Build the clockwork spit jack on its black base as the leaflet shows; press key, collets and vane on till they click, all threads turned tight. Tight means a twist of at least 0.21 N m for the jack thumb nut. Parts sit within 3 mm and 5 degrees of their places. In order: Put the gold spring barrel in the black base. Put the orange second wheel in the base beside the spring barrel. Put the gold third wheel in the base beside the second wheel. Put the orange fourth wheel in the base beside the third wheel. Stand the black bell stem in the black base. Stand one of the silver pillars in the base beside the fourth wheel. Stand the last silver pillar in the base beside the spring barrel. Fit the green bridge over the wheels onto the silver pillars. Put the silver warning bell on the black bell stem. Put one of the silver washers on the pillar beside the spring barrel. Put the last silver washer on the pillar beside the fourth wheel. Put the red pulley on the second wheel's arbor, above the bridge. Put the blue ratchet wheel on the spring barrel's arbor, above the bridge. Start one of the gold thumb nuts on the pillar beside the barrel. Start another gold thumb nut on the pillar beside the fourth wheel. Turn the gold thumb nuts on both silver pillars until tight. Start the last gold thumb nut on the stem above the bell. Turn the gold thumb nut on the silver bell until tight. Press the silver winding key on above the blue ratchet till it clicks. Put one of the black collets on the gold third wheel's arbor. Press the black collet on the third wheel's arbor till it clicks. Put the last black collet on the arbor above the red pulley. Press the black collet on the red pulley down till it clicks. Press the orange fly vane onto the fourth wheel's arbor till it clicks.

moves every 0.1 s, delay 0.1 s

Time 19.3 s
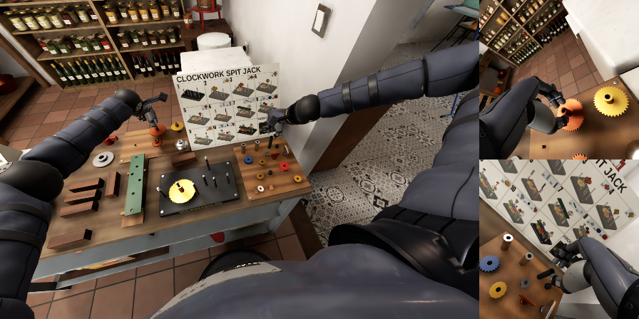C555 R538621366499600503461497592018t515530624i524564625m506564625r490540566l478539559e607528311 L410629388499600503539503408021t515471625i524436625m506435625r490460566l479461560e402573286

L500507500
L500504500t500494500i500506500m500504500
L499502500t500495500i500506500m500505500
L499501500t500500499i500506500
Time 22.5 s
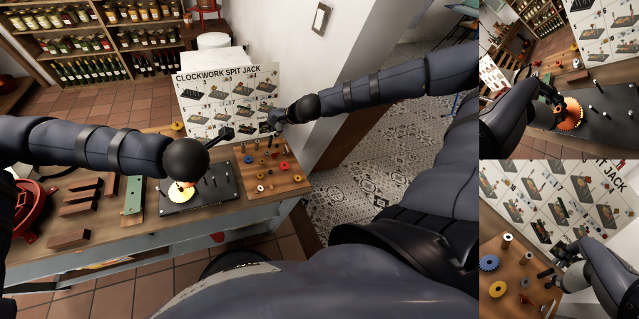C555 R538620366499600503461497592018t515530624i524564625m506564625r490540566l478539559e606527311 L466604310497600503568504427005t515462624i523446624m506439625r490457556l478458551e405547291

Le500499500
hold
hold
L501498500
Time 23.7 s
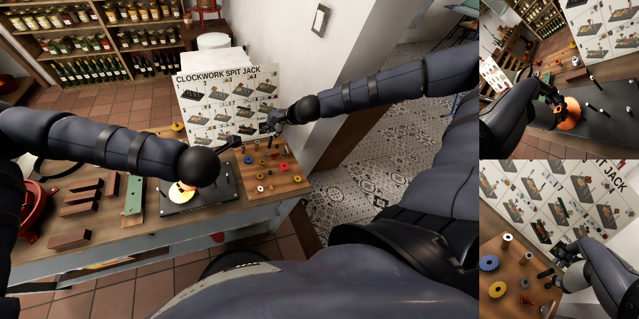C555 R538621366499600503461497592018t515530624i524564625m506564625r490540566l478539559e606528311 L468608310492600502568506427005t515462624i524446624m506439625r490457556l478458551e410544294

Le502495500
hold
hold
hold
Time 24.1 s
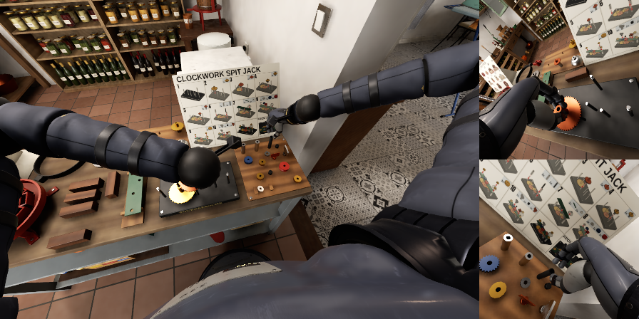C555 R538621366499600503461497592018t515530624i524564625m506564625r490540566l478539559e607528311 L468609310492600502568506427005t515462624i524446624m506439625r490457556l478458551e411542294

L500511500e504498502
L500523500e508498504
L500531500e508507504
L500534500e506518504
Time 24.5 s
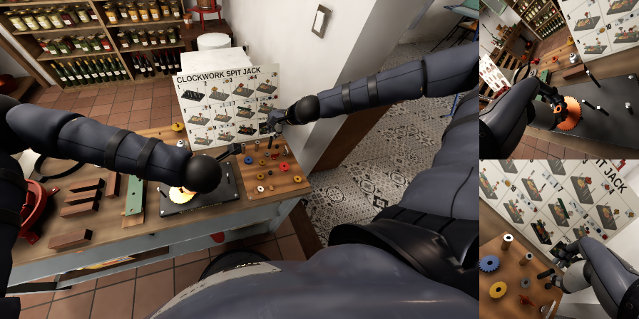C555 R538622366499600503461497592018t515530624i524564625m506564625r490540566l478539559e607528311 L468616310493600502568506427005t515462624i524446624m506439625r490457556l478458551e413542295

L500530500e506518504
L500523500t499490497i499502500m499509496
L500515499t500496499i500501500m500503499
L500508499t500501500i500499500m500499500
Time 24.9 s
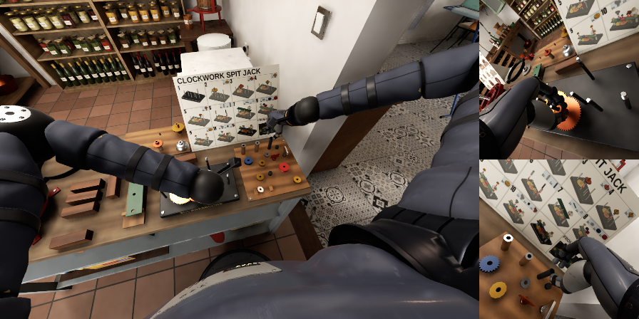C555 R538623366499600503461497592018t515530624i524564625m506564625r490540566l478539559e607528311 L468629310492600502568506427005t515463624i524446625m506439625r490457556l478458551e416550296

L500501500t500502500i500498500m501498500
L500500500t500503500i500496500m500497500
Lt500504500i500495500m500496500
Lt500505500i500493500m500495500r500502504l500502504
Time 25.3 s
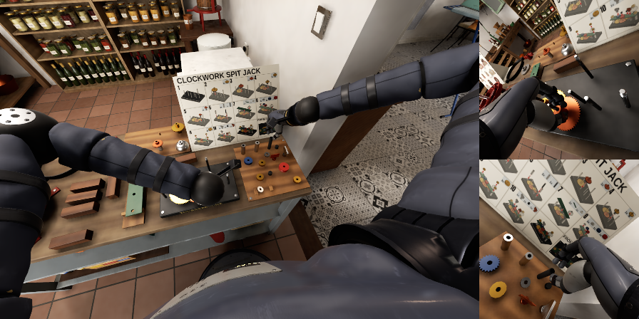C555 R538623366499600503461497592018t515530624i524564625m506564625r490540566l478539559e607529311 L468630310493600502568506427011t515465624i524443625m506436626r490457556l478458551e416552296

Lt500505500m500498500r500501504l500501503
Lt500503500i500496501m500502500r500502507l501502506
L500497500
L500485500r500500504l500500503
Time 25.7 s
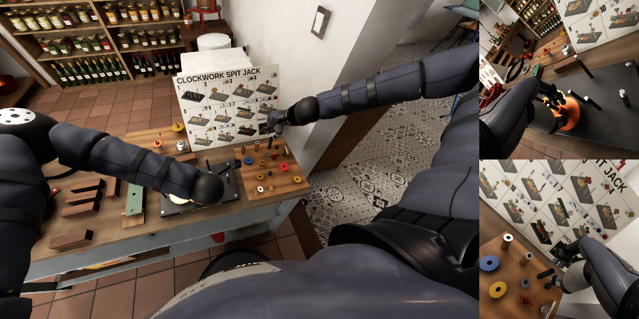C555 R538623366499600503461497592018t515530624i524564625m506564625r490540566l478539559e607529311 L468630310493600502568506427020t515470624i524437625m506435626r490459561l478460555e416551296

L499472501i500499500r500500502l500500502
L497460505r500500502l500500502
L494457513500501500500e490462491
L488474527499507500500r500500502e485467488
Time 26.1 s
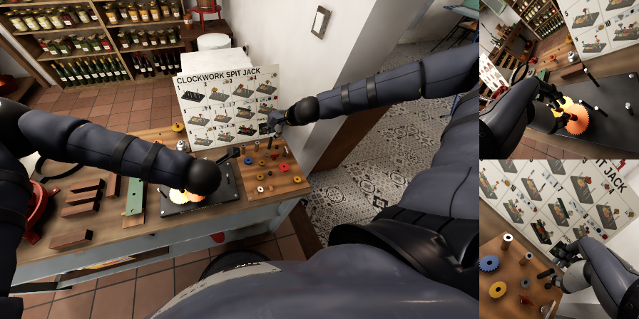C555 R538623366499600503461497592018t515530624i524564625m506564625r490540566l478539559e607528311 L467616312493600502568506427020t515470624i524436625m506436626r490459565l478461558e413545295

L483494539499514499500e476484484
L478505547500517499500e473496483
L476508550500517499500e477502485
L477508551500516499500e479505487
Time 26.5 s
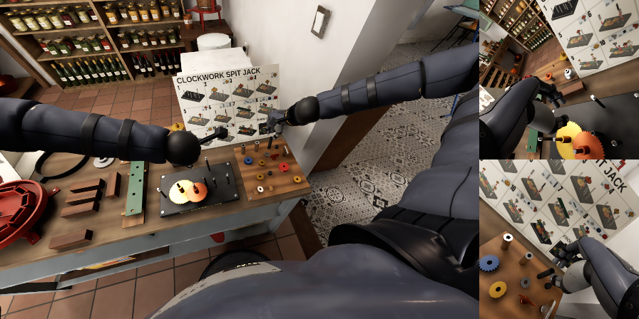C555 R538622366499600503461497592018t515530624i524564625m506564625r490540566l478539559e607528311 L460613329494600502552505415020t515470624i524436625m506436626r490459566l478461559e404536289

L478508551501516499500e485505490
L477509551501516499500e488506492
L477509551501516499500e493508496
L476509551500515498500e496511499
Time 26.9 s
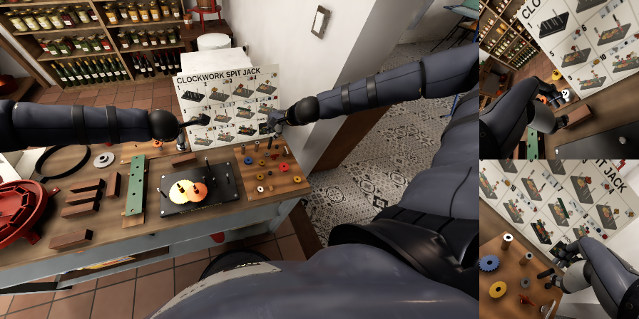C555 R538623366499600503461497592018t515530624i524564625m506564625r490540566l478539559e606529311 L450617351496600503531504405020t515470624i524435625m506436626r490459566l478461559e398538285

L476510550500515498500e501512503
L477509551501516499500e506511506
L478510550501516499500
L479508548501515499500
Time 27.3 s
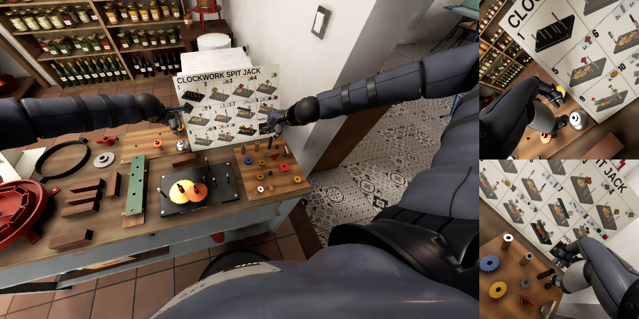C555 R538622366499600503461497592018t515530624i524564625m506564625r490540566l478539559e607528311 L441620373498600503508503400020t515470624i524435625m506436626r490459566l478461559e398542286

L480508545501514499500
L484510536501511499500
L489512525501507500500
L495509513500504500500
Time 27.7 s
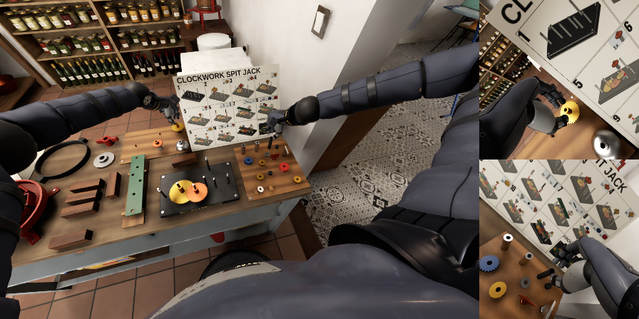C555 R538622366499600503461497592018t515530624i524564625m506564625r490540566l478539559e607528311 L433623390500600503490503401020t515470624i524435625m506436626r490459566l478461559e405552291

L499504504
L500501500
hold
hold
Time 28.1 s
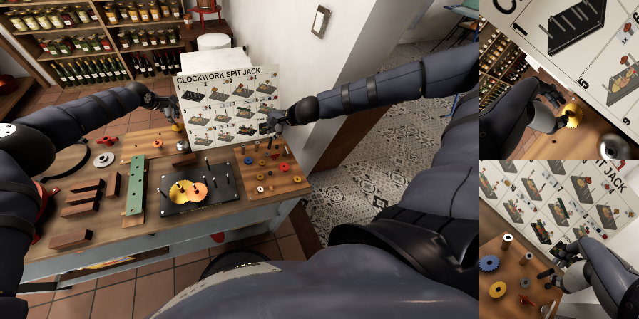C555 R538622366499600503461497592018t515530624i524564625m506564625r490540566l478539559e607528311 L433625393500600503488503401020t515470624i524435625m506436626r490459566l478461559e408556293

L500501500
L500502500
L501507500501500500500
L501513499
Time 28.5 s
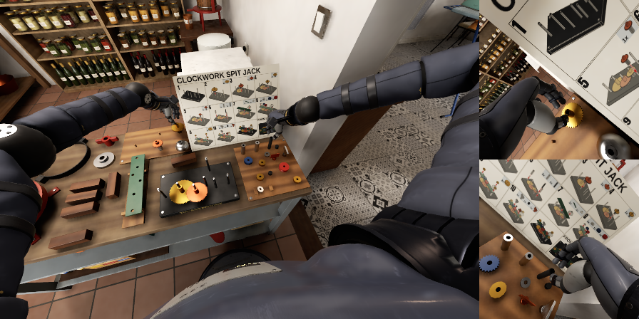C555 R538622366499600503461497592018t515530624i524564625m506564625r490540566l478539559e607528311 L433626393500600503488503401020t515470624i524435625m506436626r490459566l478461559e408556293

L500516499
L499514500t500495500i500505500m500506500
L500509500
L500505500t500495500i500506500m500506500e503501502
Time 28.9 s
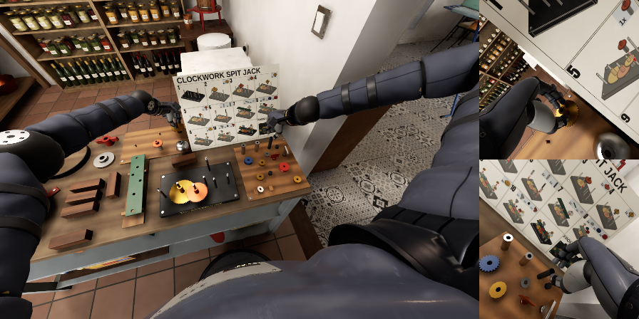C555 R538622366499600503461497592018t515530624i524564625m506564625r490540566l478539559e607528311 L433632392500600504488504401015t515468624i524438626m506439626r490459566l478461559e409560293

L500502500t500495500i500506500m500506500e502498501
L501501500t500501500i500506500m500501500
Lt500499499i500503499m500502499
Lt500492497i499503498m500504497r500500499
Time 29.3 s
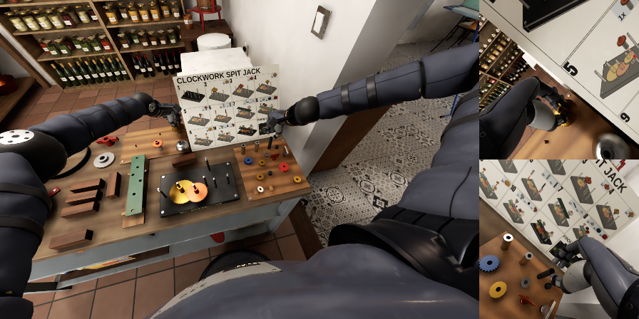C555 R538623366499600503461497592018t515530624i524564625m506564625r490540566l478539559e607529311 L433633393500600504488504401009t515467625i524443626m506443626r490459566l478461559e410560293

Lt501486496i498503498m500506497r500500497l501500497
hold
L500496500i499504499r500500497
L500485500r500500497l500500498
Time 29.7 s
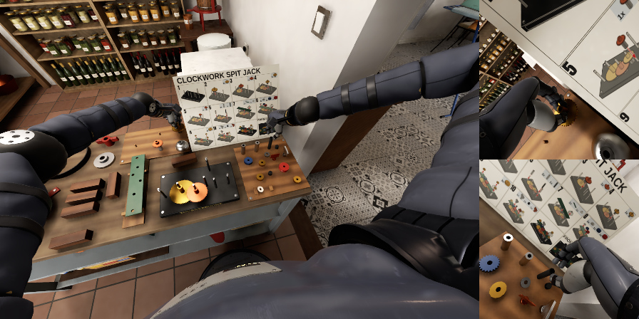C555 R538623366499600503461497592018t515530624i524564625m506564625r490540566l478539559e607529311 L433633392500600504488504401007t515465624i524443625m507443625r490459564l479461557e410560293

L501473496i499506498r500500497l500500498
L504467484500499500500t501488496m499507497r500500497l500499498
L507469470i498507498r500500497l501499498
L511477459500498500500t501486495i498507497m499508496l500499498e473464481
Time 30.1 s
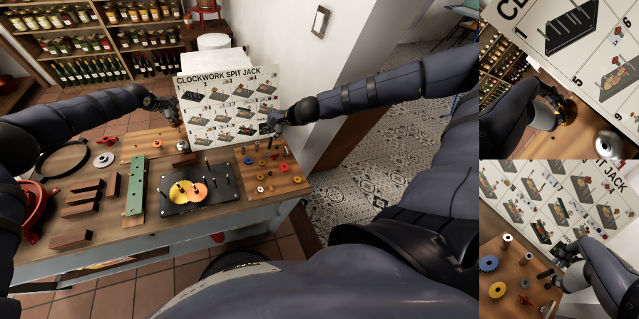C555 R538623366499600503461497592018t515530624i524564625m506564625r490540566l478539559e607528311 L434622388500600504489504401007t515464624i524443625m506443625r490460560l479460554e405553291

L514486453500497500500t501485495i498508497r500499497l500499498
L518491452
L521491454499498500500l500499498
L524491456499497500500r499499499e489486487
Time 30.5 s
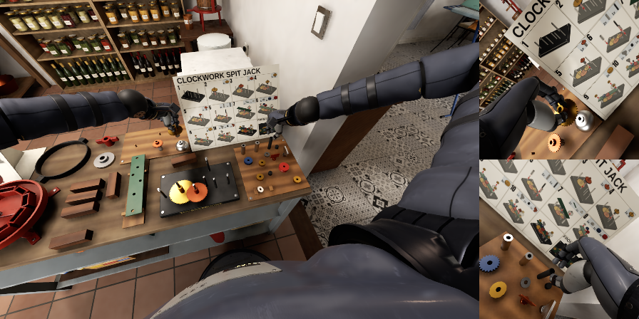C555 R538623366499600503461497592018t515530624i524564625m506564625r490540566l478539559e607529311 L440616369500600505492505400006t515464624i523443625m506444625r490459557l479459552e394541282

L526490457499496500500
L528491457499496500500
L530490458499497500500m500507497r500499499
L530491459499497500500e503492501
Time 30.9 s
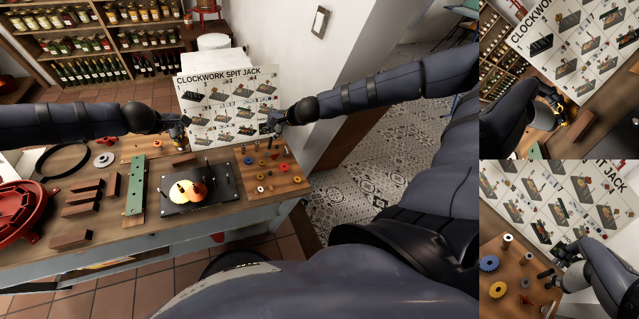C555 R538623366499600503461497592018t515530624i524564625m506564625r490540566l478539559e607528311 L451612350500600504497504400006t515464624i523443625m506444625r490458557l478458551e390536278

L529491459499497500500e507491504
L530491459499497500500e508492506
L530491459499497500500e511494509
L529492460499497500500e516493512
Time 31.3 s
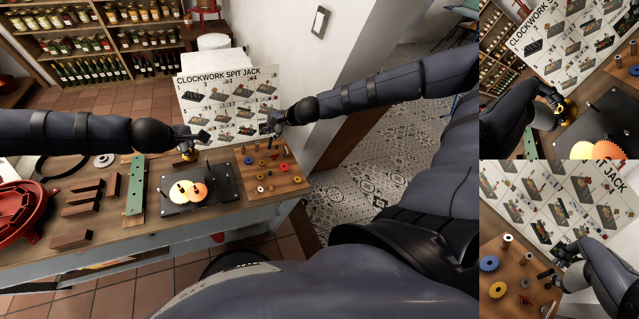C555 R538623366499600503461497592018t515530624i524564625m506564625r490540566l478539559e607529311 L464608332500600504502504400006t515464624i523443625m506443625r490457556l478458551e392533279

L526496465500497500500e518496514
L517506476e513503512
L508513488e507508508
L502510496
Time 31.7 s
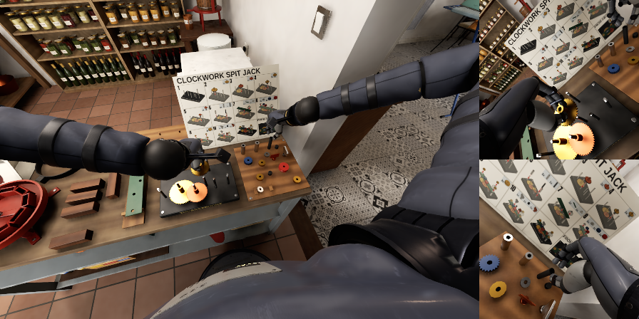C555 R538623366499600503461497592018t515530624i524564625m506564625r490540566l478539559e606529311 L473609319499600504505504400006t515464624i523443625m506443625r490457556l478458551e398532284

hold
hold
hold
L501501500
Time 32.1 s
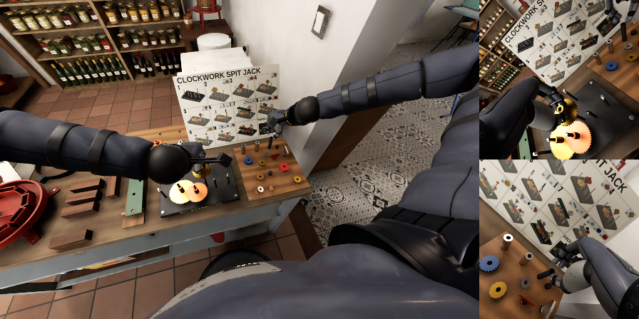C555 R538622366499600503461497592018t515530624i524564625m506564625r490540566l478539559e607528311 L473610318500600504505504400006t515464624i523443625m506443625r490457556l478458551e399534285

L500503500
L500504500501500500500
L500504500
L500504499
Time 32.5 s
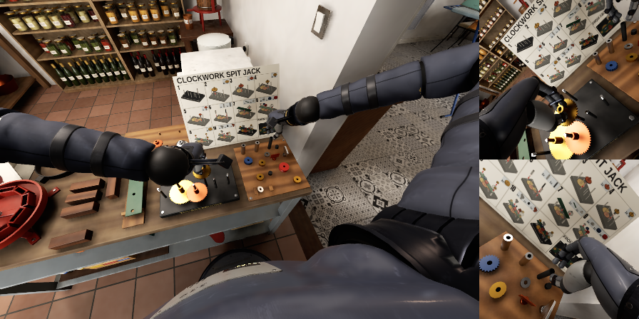C555 R538623366499600503461497592018t515530624i524564625m506564625r490540566l478539559e607528311 L473612319500600505505505400006t515464624i523443625m506443625r490457556l478458551e399535285

L500504499
hold
hold
hold
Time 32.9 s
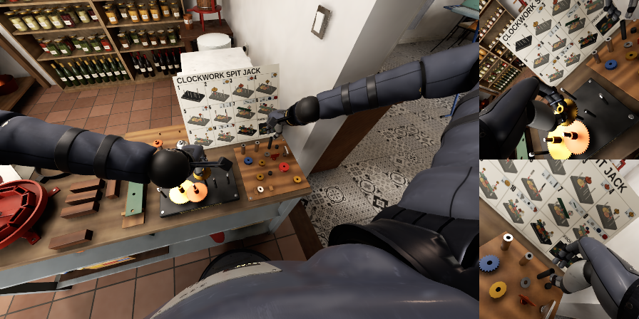C555 R538623366499600503461497592018t515530624i524564625m506564625r490540566l478539559e607528311 L473613318499600505505505400006t515464624i523443625m506443625r490457556l478458551e399536286

L500509500
L500519500
L500526500e505517506
L500528500e505517506
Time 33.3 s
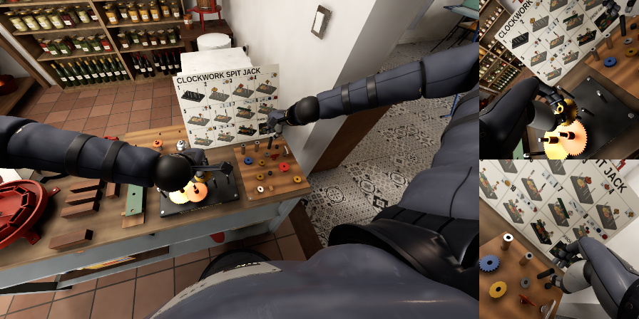C555 R538622366499600503461497592018t515530624i524564625m506564625r490540566l478539559e607528311 L473619319499600505505505400006t515464624i523443625m506443625r490457556l478458551e400539287

L500525500
L500519499t500489496i499505498m499506497
L500512499t500496499i500502499m500502499
L500506500t500501500i500499500m500499500
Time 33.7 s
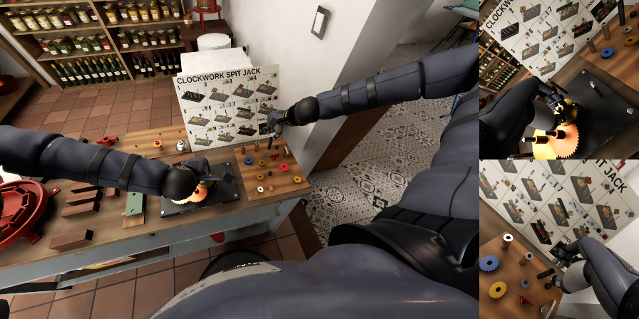C555 R538623366499600503461497592018t515530624i524564625m506564625r490540566l478539559e607529311 L473629318500600505505505400007t515464624i523443625m506443625r490457556l478458551e401547289

Lt500502500i500498500m501498500
Lt500503500i500497500m500497500
L500499500t500504500i500496500m500496500
Lt500505500i500495500m500493500r500500503l500502504
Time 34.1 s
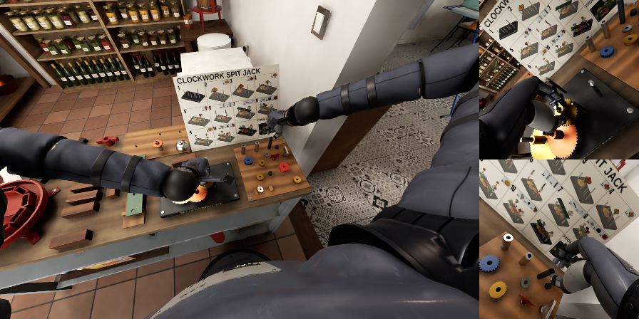C555 R538623366499600503461497592018t515530624i524564625m506564625r490540566l478539559e607529311 L473630319500600505505505400012t515467624i524440625m506440625r490457556l478458551e401548289

Lt500503500m500495500r500501504l500501503
Lt500501500r500502507l501502506
L499498499r500501504l500501503
L500488499m500501500r500499503l500500502
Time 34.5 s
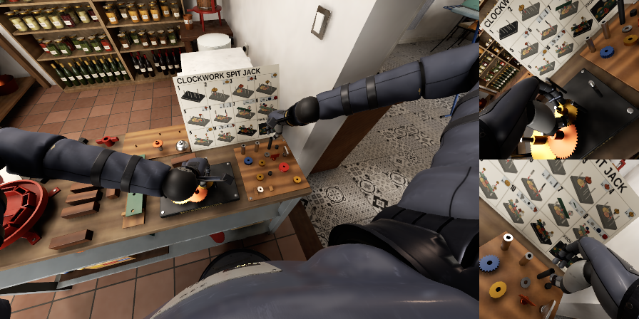C555 R538623366499600503461497592018t515530624i524564625m506564625r490540566l478539559e607529311 L473629319500600505505505400021t515471624i524436625m506435625r490459561l479460555e401548289

L499476501r500500502l500500502
L491469507r500500502
L481470515
L471483523r500500502l501500502
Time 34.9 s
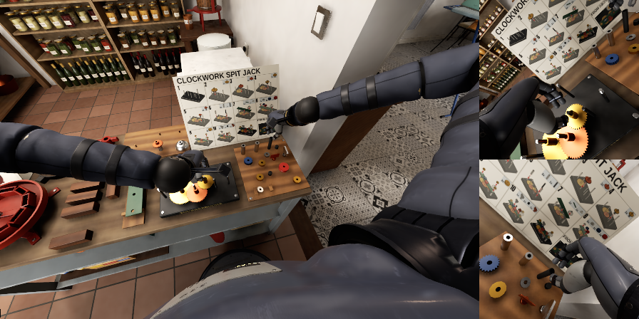C555 R538623366499600503461497592018t515530624i524564625m506564625r490540566l478539559e606529311 L471619321499600505505505400020t515471624i524436625m506436625r490459564l478461558e398542286

L464496529r500501501e479492478
L461503532r500501501e480496479
L461503532r500501501e482500481
L461503532500500500500e486501485
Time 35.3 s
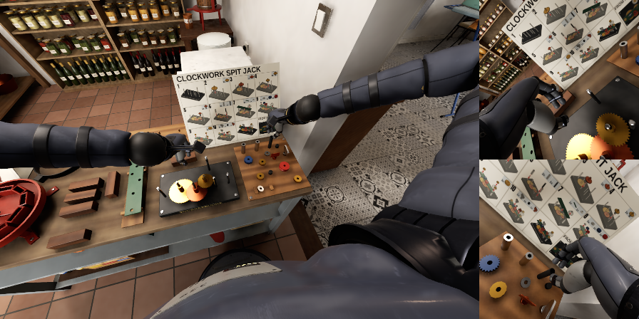C555 R538621366499600503461497592018t515530624i524564625m506564625r490540566l478539559e607528311 L456616333500600504505504400020t515471624i524436625m506436625r490459566l479461559e390536277

L461504531e489501488
L461504532500500500500e493501492
L461504532e496500495
L461503532
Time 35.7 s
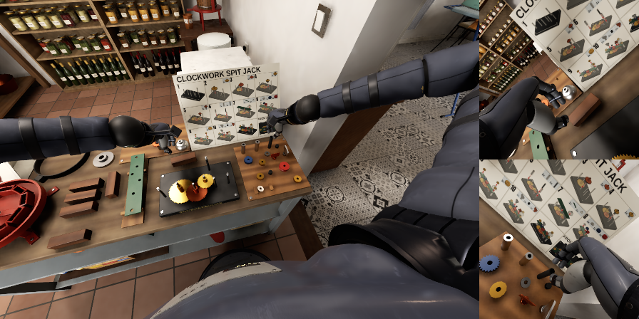C555 R538621366499600503461497592018t515530624i524564625m506564625r490540566l478539559e607528311 L439618347500600504505504400020t515471624i524436625m506436625r490460566l479461560e385537272

L461503531
L461504530500500500500
L464504529
L475509521
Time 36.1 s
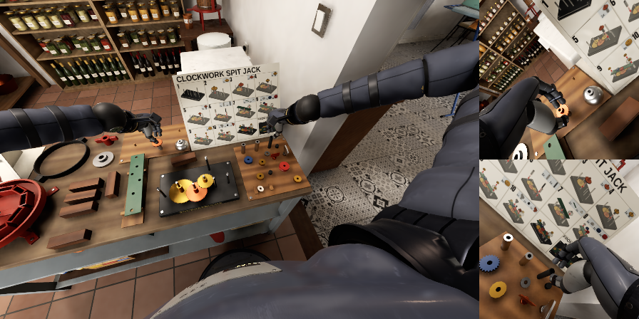C555 R538621366499600503461497592018t515530624i524564625m506564625r490540566l478539559e607528311 L422619361500600503505503400020t515471624i524436625m506436625r490460566l479461560e384538272

L487513511
L495509504e503502504
Le502498502
L500499500
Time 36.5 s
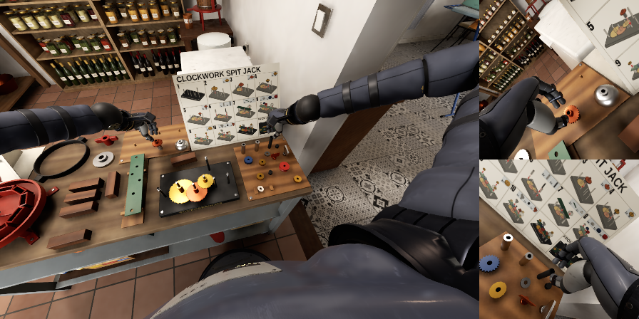C555 R538621366499600503461497592018t515530624i524564625m506564625r490540566l478539559e607528311 L417623366500600503505503400020t515471624i524436625m506436625r490460566l479461560e386541274

hold
L500501500
L500506500
L501511499
L501514499
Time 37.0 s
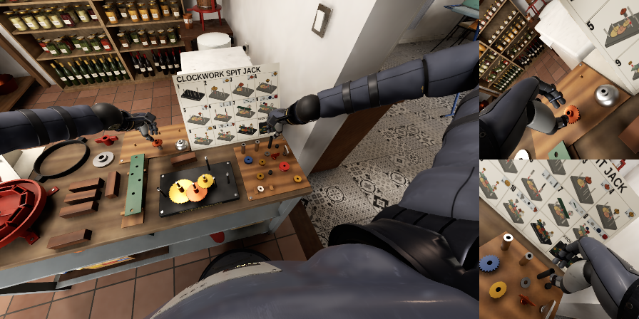C555 R538621366499600503461497592018t515530624i524564625m506564625r490540566l478539559e607528311 L417624366500600504505504400020t515471624i524436625m506436625r490460566l479461560e386541275

L500514500t500496500i500504500m500505500
L500511500t500495500i500505500
L500506500t500495500i500505500m500506500
L500503500t500495500i500505500m500506500
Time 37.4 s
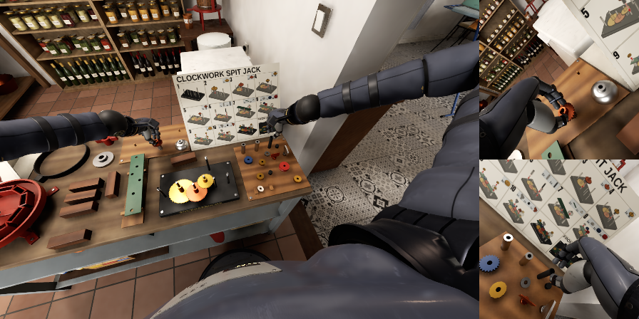C555 R538621366499600503461497592018t515530624i524564625m506564625r490540566l478539559e607528311 L417630366500600503505504400013t515467624i524439625m506440626r490460566l479461560e386545276

Lt500500499i500505500m500506500
Lt500501500i500505500m500500499
L500501499t500493498i499502499m500503498r500500499
Lt501485496i499503498m499504497r500500497l500500498
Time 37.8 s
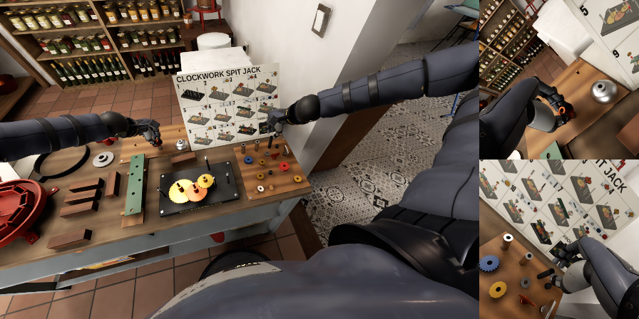C555 R538621366499600503461497592018t515530624i524564625m506564625r490540566l478539559e607528311 L417630366500600504505504400010t515468624i524443626m507444626r490460566l479461560e386545276

Lt502483495i499503498m499506497
L500498500t501488497m500506498r500500497l501500497
L501486500t501490497i499505498m500506498r500500497e496498495
L503473498t500491497r500500497l501499498e494492492
